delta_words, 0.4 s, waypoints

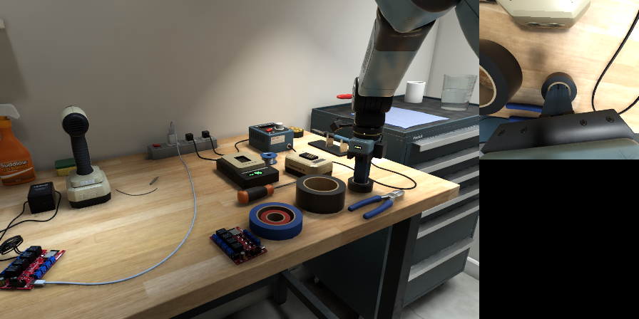R 302 358 761, 0 100 0, 65 0 76, 4. Camera 381, -1 36 93, 100 2 0

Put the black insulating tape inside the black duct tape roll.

R left 17 up 65 near 9 tipaway 0 open 4
